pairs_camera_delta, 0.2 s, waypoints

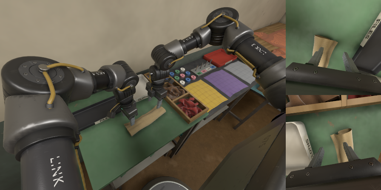R 63 43 727, -5 71 70, 63 56 -53, 60. L -74 119 650, 1 68 74, -63 -57 53, 60. Base. Camera 615, 5 -67 -74

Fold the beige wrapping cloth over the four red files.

R: position x=-1 y=+23 z=-28 rotation rx=-0.5 ry=-3.5 rz=+1.8 grip=+3 | L: position x=+35 y=+5 z=-9 rotation rx=+3.3 ry=+0.5 rz=-1.6 grip=+2 | base forward=+0 left=+0 turn_left=+0.0
